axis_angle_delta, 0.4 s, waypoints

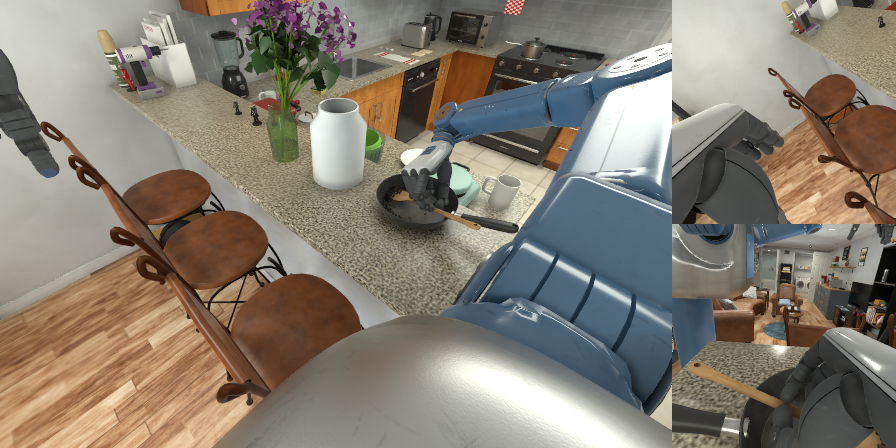R 349 -681 42, -47 34 -81, 26 93 24, 0, tips 25 55 154, 26 81 156, 9 64 89, -14 61 79, -31 59 72. L 694 -35 366, 0 0 -100, -100 0 0, 136, tips 21 15 175, 30 -149 177, 6 -149 178, -18 -150 173, -40 -147 146. Camera 115 -65 572, 51 -52 -69, -71 -70 0

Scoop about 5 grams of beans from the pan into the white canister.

right position: 0.3 -0.1 0.0; rotation: -0.23 -0.97 0.03 6.1; thumb: 0.0 1.2 -0.7; index: 0.2 -1.1 -0.6; middle: 0.0 -0.1 0.1; ring: 0.0 0.0 -0.1; little: 0.1 0.0 0.1
left position: 0.0 0.1 0.0; rotation: -0.18 0.98 0.10 0.1
